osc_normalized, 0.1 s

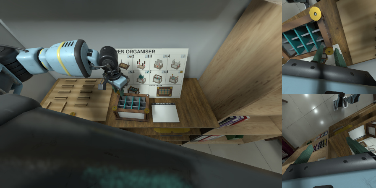R 290 -321 359, 0 0 -100, 0 100 0, 110. L 428 221 117, 0 0 -100, 36 93 0, 35. Base. Head 15 53. Camera 142 19 541, 58 15 -80, 26 -97 0

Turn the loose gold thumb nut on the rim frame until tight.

[0.000, 0.000, 0.000, 0.000, 0.000, 0.000, -1.00, 0.002, 0.000, 0.005, 0.000, -0.003, 0.325, 0.36, 0.000, 0.000, 0.000, 0.000, 0.000]
